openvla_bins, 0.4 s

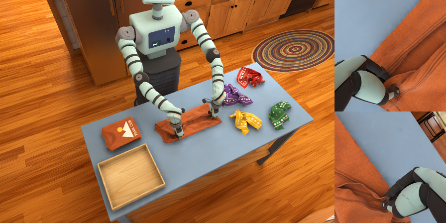R 59 139 1389, -23 27 93, 50 85 -13, 0, tips 10 37 102, 14 47 105, 4 47 104. L 281 12 1493, -26 5 96, -34 -94 -4, 0, tips 13 -37 102, 16 -48 105, 4 -44 104. Base. Camera 2098, 3 -57 -82

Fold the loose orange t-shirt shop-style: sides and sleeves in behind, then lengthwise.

129 129 127 123 131 126 69 126 99 139 129 149 135 128 142 132 129 130 126 123 129 125 69 126 159 138 129 106 135 128 112 131 128 128 128
